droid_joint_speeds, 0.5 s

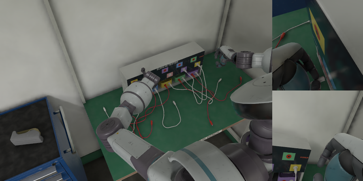R joints 70 79 -79 116 16 -50 101, 684 -456 244, 43 10 -90, 82 -47 34, 7, tips 24 39 133, 26 78 135, 9 55 93. L joints 72 17 -81 72 44 -85 154, 803 8 42, 30 -40 -87, -2 -91 41, 0, tips 24 -45 132, 27 -68 135, 9 -56 78. Torso joints 554. Base. Camera -124 405 1190, 64 -25 -73, -43 -90 -8

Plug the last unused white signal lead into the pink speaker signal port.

[0.00, -0.01, 0.00, -0.01, 0.00, 0.00, 0.00, 0.94, 0.000, 0.000, 0.000, 0.000, 0.000, 0.000, 0.000, 0.000, 0.000, 0.01, -0.03, 0.01, -0.08, 0.01, 0.02, -0.04, 1.00, 0.000, 0.000, 0.000, 0.000, 0.000, 0.000, 0.000, 0.000, 0.000, 0.000, 0.000, 0.000, 0.000]
